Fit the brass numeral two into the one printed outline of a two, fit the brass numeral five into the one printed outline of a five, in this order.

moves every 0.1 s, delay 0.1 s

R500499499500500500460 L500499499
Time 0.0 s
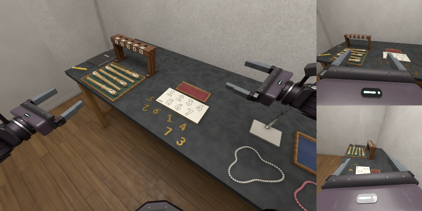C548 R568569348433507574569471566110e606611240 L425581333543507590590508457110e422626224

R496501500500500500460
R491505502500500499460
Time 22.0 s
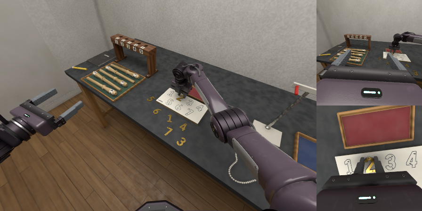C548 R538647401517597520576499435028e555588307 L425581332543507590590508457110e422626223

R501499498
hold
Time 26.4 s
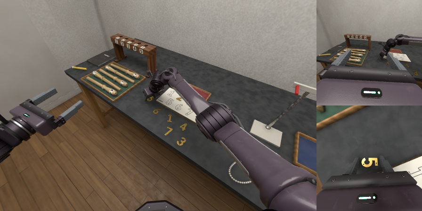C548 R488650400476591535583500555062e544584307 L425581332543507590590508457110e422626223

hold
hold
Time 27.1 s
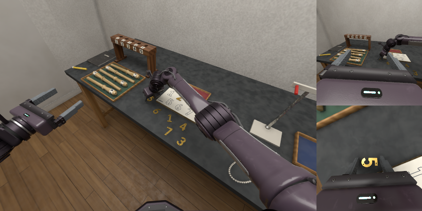C548 R488650400477591535583500556062e543583308 L425581333543507590590508457110e422626223

hold
hold
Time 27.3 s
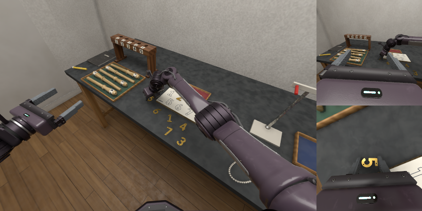C548 R488650400476591535583500556049e543583308 L425581333543507590590508457110e422626223

hold
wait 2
R502496497
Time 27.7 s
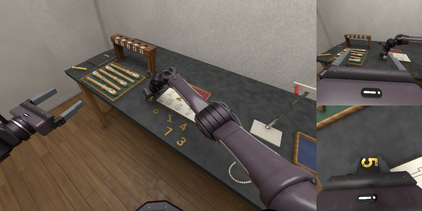C548 R488650400476591535583500556049e543583308 L425581332543507590590508457110e422626223

R503489497
R508479495500497501500
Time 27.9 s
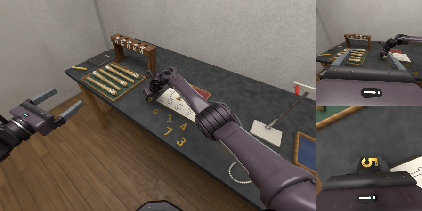C548 R488650400477591535583500556049e543584307 L425581332543507590590508457110e422626223

R516474491500494501500
R529478485500491500500e527512497
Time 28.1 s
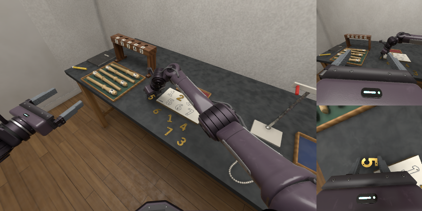C548 R491645399475591534581501558049e546584307 L425581332543507590590508457110e422626223

R540485480500489500500e533518493
R547491478500489500500
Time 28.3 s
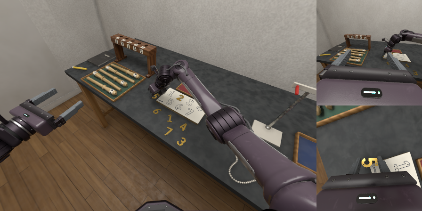C548 R497640395473591533577500564049e552587307 L425581332543507590590508457110e422626223

R548495477500489500500
R544499478499490500500
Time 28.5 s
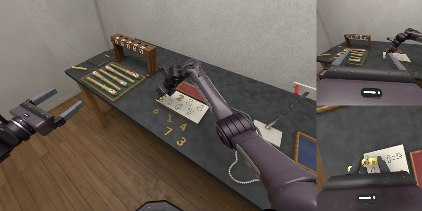C548 R508639391470590531571500570049e560592304 L425581332543507590590508457110e422626223

R539502481499492500500
R532503484500494500500
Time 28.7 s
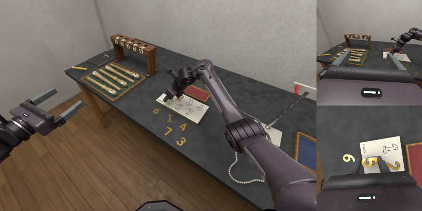C548 R517639386468590528566500575049e568594302 L425581332543507590590508457110e422626223

R525503487500495500500e521501493
R517503491e516496498
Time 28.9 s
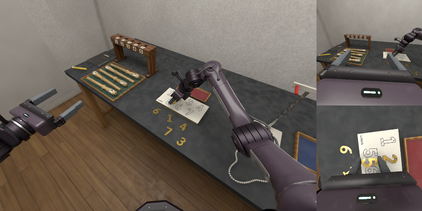C548 R523640383467590527563500578049e573596300 L425581332543507590590508457110e422626223

R510503495499498500500e510496499
R504502497
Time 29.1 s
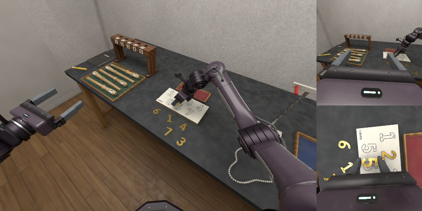C548 R526641382467590526562500579049e577596298 L425581332543507590590508457110e422626223

hold
hold
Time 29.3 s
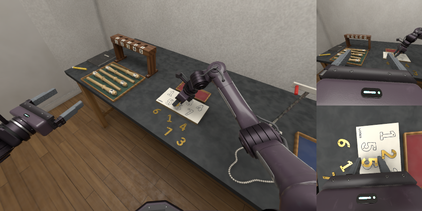C548 R527641382466591526561500579049e578596298 L425581332543507590590508457110e422626223

hold
R498499501
R494499503e498494505
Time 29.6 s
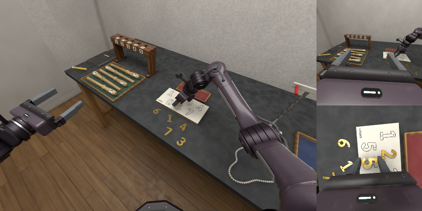C548 R527641382466591526561500579049e578596298 L425581332543507590590508457110e422626223

R490499506e496489508
R488499510
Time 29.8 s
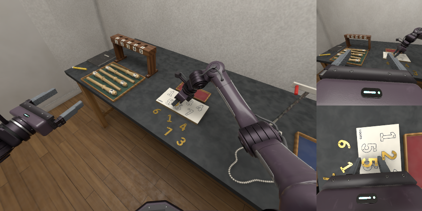C548 R525641383466591526561500579049e578595299 L425581332543507590590508457110e422626223

R484500512
R484501512
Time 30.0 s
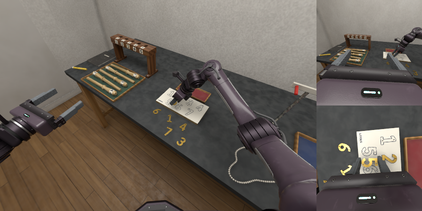C548 R522641385466591526561500579049e576592301 L425581332543507590590508457110e422626223

R487503509
R491505506
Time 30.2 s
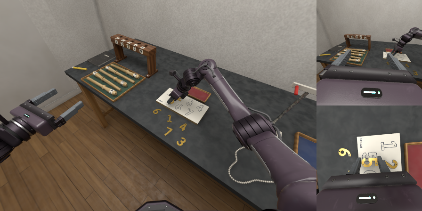C548 R519642388466591525561500579049e572590304 L425581332543507590590508457110e422626223

R496506502
R499504500
